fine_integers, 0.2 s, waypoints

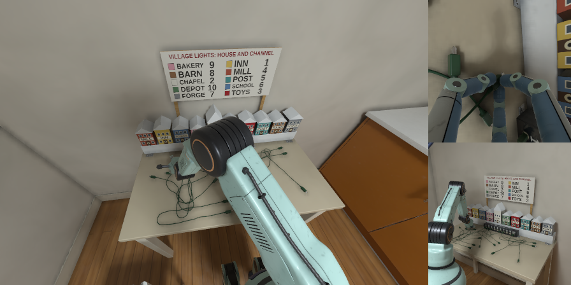R 576 354 832, 69 32 -65, 69 -57 44, 9, tips 0 -14 146, 8 5 144, -13 7 146. Base. Camera 54 199 1503, 69 -10 -71, -14 -99 0
57602,35381,83164,24002,14145,12745,937,0,-1447,14575,820,458,14438,-1252,668,14621,0,0,0

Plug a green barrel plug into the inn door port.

57389,35310,84864,24007,14149,12736,0,0,-1047,14375,720,358,14338,-929,297,14432,-3,-3,-1
